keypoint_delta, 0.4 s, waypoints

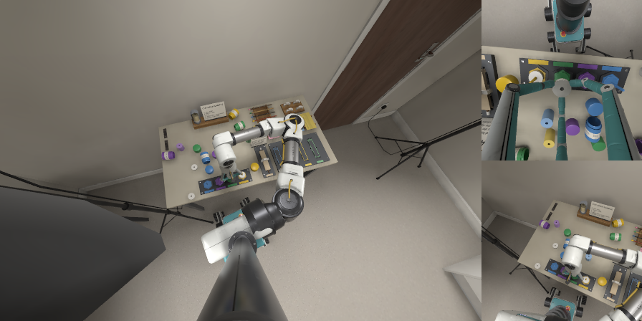R -65 920 261, 0 100 0, -99 0 17, 34, tips 0 -23 199, 20 12 199, -20 12 199. Camera 1016, 0 93 36, 100 0 0

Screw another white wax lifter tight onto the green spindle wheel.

R500513500486499502514499497t500511497i486490495m514492495
